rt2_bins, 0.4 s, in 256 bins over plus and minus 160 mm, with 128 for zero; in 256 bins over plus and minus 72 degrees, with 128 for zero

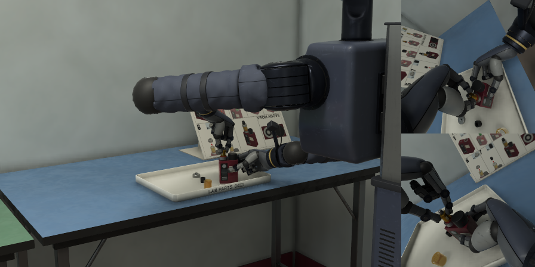R 511 -2 51, 54 73 -42, 80 -60 0, 23, tips 16 27 124, 24 65 126, 6 66 125, -10 43 56, -22 42 51. L 523 17 113, 0 0 -100, -19 98 1, 3, tips 14 -33 124, 17 -58 126, 7 -44 65, -10 -41 58, -21 -41 53. Base. Camera -810 1141 532, 77 -60 -21, -62 -79 -2

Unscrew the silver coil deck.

0 128 128 128 128 128 128 234 128 128 128 128 128 128 128 128 128 128 128 128 128 128 128 128 128 128 128 128 187 255 128 128 128 128 128 128 128 128 127 128 128 127 128 128 127 128 128 128
